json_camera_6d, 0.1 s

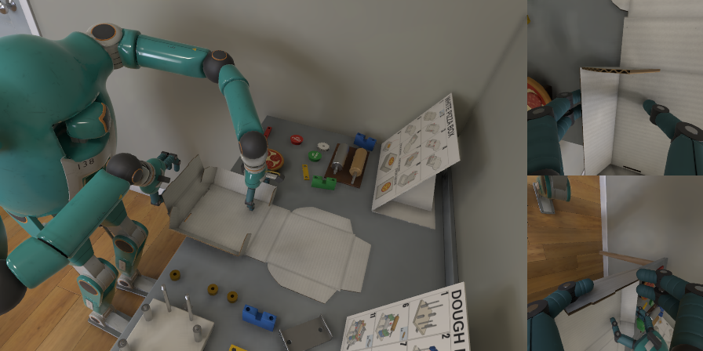R -261 14 967, 15 11 98, 25 -97 7, 54, tips 0 -37 134, 12 35 135, -12 35 135. L -19 57 1065, 3 57 82, -36 77 -52, 80, tips 0 48 145, 12 -48 147, -12 -48 146. Base. Camera 798, 7 -73 -68
{"right": {"position": [-0.261, 0.014, 0.967], "rotation": [-0.957, -0.234, 0.173, 0.249, -0.966, 0.072], "gripper": 0.054, "thumb": [0.000, -0.037, 0.134], "index": [0.012, 0.035, 0.135], "middle": [-0.012, 0.035, 0.135]}, "left": {"position": [-0.019, 0.057, 1.065], "rotation": [0.931, 0.282, -0.230, -0.363, 0.771, -0.523], "gripper": 0.080, "thumb": [0.000, 0.048, 0.145], "index": [0.012, -0.048, 0.147], "middle": [-0.012, -0.048, 0.146]}, "base": [0.000, 0.000, 0.000]}

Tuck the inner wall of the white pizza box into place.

{"right": {"position": [-0.235, 0.020, 0.955], "rotation": [-0.975, -0.174, 0.137, 0.186, -0.980, 0.074], "gripper": 0.053, "thumb": [0.000, -0.035, 0.134], "index": [0.012, 0.035, 0.135], "middle": [-0.012, 0.035, 0.135]}, "left": {"position": [-0.020, 0.064, 1.071], "rotation": [0.933, 0.280, -0.225, -0.358, 0.785, -0.506], "gripper": 0.093, "thumb": [0.000, 0.062, 0.145], "index": [0.012, -0.048, 0.147], "middle": [-0.012, -0.048, 0.146]}, "base": [0.000, 0.000, 0.000]}
